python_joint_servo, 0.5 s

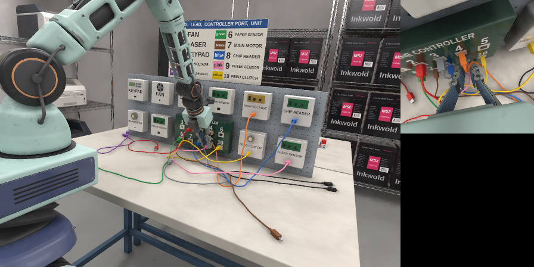R joints 18 41 11 108 -1 -4 -12, 655 -80 73, 58 0 -81, 0 -100 0, 15. Torso joints 416. Base. Camera -257 -544 369, 85 46 -24, 49 -87 7
arm.servo_j([0.322, 0.719, 0.190, 1.890, -0.010, -0.065, -0.211])
arm.gripper.move(0.015)
torso.move(0.416)
base.move(0.000, 0.000, 0.000)

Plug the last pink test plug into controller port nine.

arm.servo_j([0.306, 0.749, 0.181, 1.833, -0.007, -0.046, -0.209])
arm.gripper.move(0.000)
